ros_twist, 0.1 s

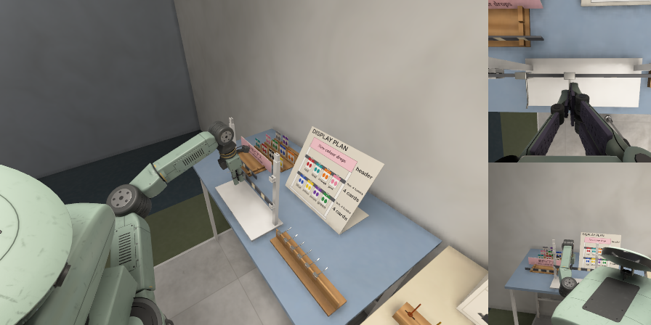R 499 536 138, 17 9 -98, 34 -94 -3, 1. Base. Camera 449 -167 747, 9 80 -60, 98 -16 -7

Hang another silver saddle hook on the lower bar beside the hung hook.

twist: {linear: {x: 0.000, y: 0.000, z: 0.000}, angular: {x: 0.00, y: 0.00, z: 0.00}}
gripper: {position: 0.000}
cmd_vel: {linear: {x: 0.000, y: 0.000}, angular: {z: 0.00}}
